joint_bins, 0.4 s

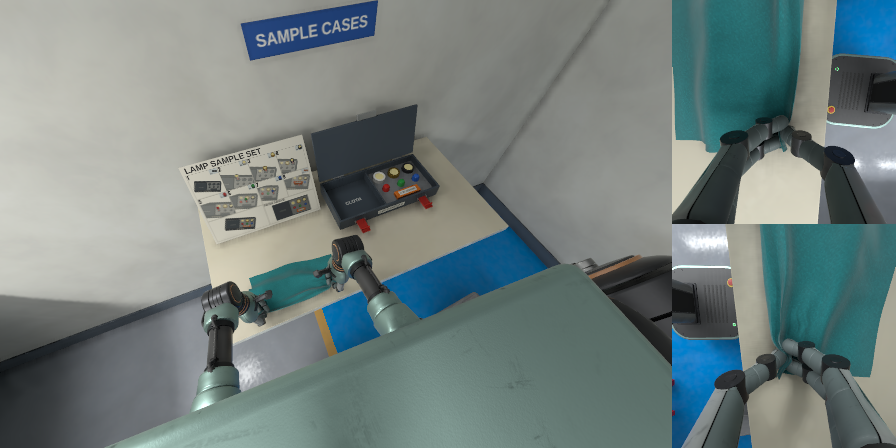R joints 4 -9 69 1 -70 -3, 422 -125 21, 4 17 -98, 100 5 4, 0, tips 0 -6 146, 12 6 148, -12 9 146. L joints 0 -9 73 3 -69 1, 407 118 20, 6 -21 -98, -100 -4 -5, 0, tips 0 5 145, 12 -4 148, -12 -9 144. Torso joints 939. Base. Head -20 57. Camera 118 -24 887, 51 -19 -84, -34 -94 0

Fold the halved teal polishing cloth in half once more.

125 127 151 132 109 127 0 128 128 128 128 128 128 128 128 128 125 129 149 135 110 127 0 128 135 132 128 122 131 128 123 131 128 128 128 128 128 128
